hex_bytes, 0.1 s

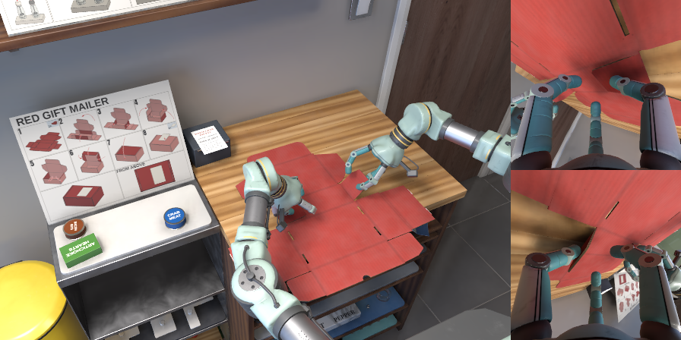R 282 916 920, -58 81 -10, -71 -56 -42, 50, tips 0 -34 147, 28 17 146, -28 17 147. L 115 941 846, 46 81 36, -79 56 -24, 49, tips 0 32 146, 28 -17 147, -28 -17 147. Base. Camera 981, -1 69 72, 100 1 0

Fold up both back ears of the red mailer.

7F687C820800800800A63800800800800800800800800800800800800800800800964800800800800800800800800800800800800
